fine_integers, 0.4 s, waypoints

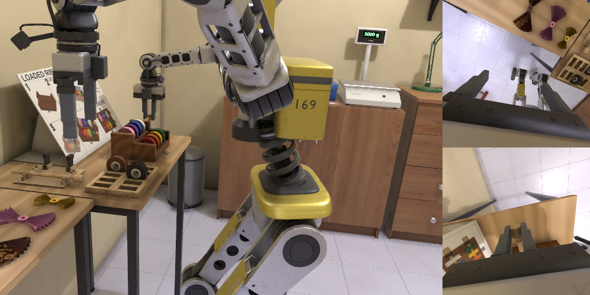R 348 -585 72, 0 -1 -100, -99 17 0, 20. L 363 233 268, 0 0 -100, 0 -100 0, 110. Base. Camera 160 914 458, -6 -95 -31, -100 4 6
34848,-58512,7191,20172,-24005,138,2039,36260,23317,26844,-31411,-17,-8,11000,0,0,0

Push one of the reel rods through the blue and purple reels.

36030,-51895,7098,20194,-24022,64,0,36258,23315,26847,-31414,-17,-13,11000,-1,0,1
